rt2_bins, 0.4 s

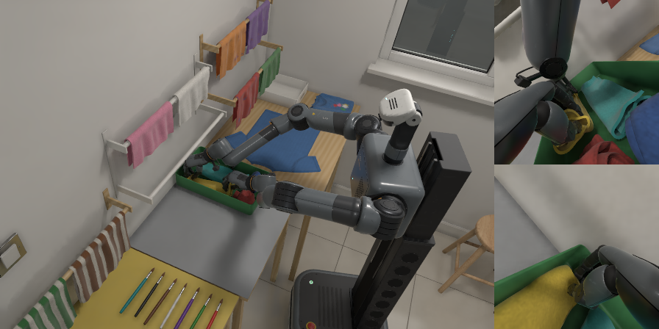R 775 -235 30, 12 0 -99, 99 2 12, 0, tips 21 42 121, 25 61 125, 6 57 125, -13 51 121. L 590 -184 53, 35 -17 -92, -83 40 -39, 0, tips 14 -44 121, 24 -58 124, 6 -60 125, -13 -54 121. Base. Camera 465 1039 1346, 4 -73 -68, -99 -12 7

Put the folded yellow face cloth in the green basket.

0 126 128 128 128 128 128 255 126 110 138 129 139 133 128 136 131 127 133 128 127 128 129 128 128 126 255 125 147 138 129 116 133 128 122 131 127 123 128 128 128 128
